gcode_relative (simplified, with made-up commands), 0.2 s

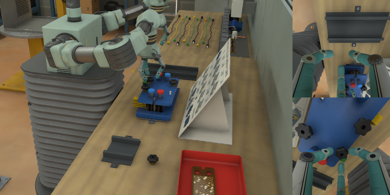R 400 -96 115, 3 4 -100, -100 -6 -4, 43, tips 0 -30 147, 25 15 146, -26 15 147. L 369 165 175, 0 -1 -100, 86 51 0, 43, tips 0 29 147, 26 -15 146, -25 -15 146. Base. Camera 687 -1395 692, -20 87 -46, 97 23 1

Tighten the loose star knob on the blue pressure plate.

T1 G91 G1 X0.0 Y0.0 Z0.0 A-1.2 B-0.6 C24.0 S43.8
T2 G91 G1 X0.0 Y0.0 Z0.0 A0.0 B0.0 C0.0 S43.6
